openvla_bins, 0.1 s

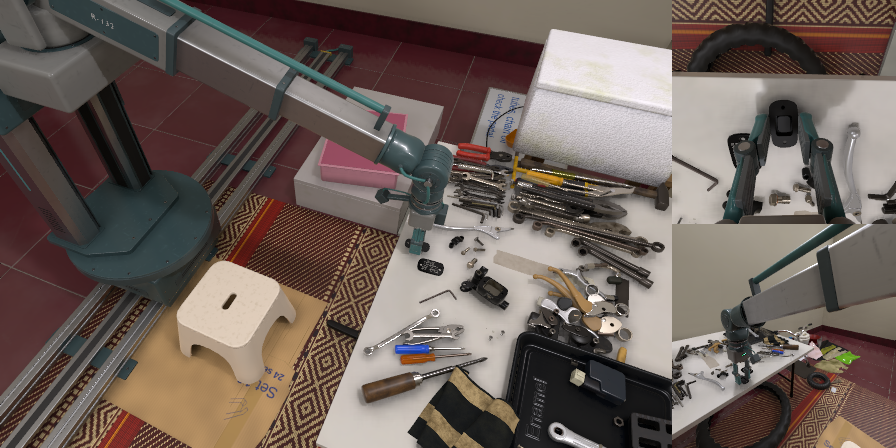R 186 41 1050, 1 64 76, 32 -73 61, 27. Camera 850, -1 -64 -77

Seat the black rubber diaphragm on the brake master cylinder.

128 123 122 128 129 130 68
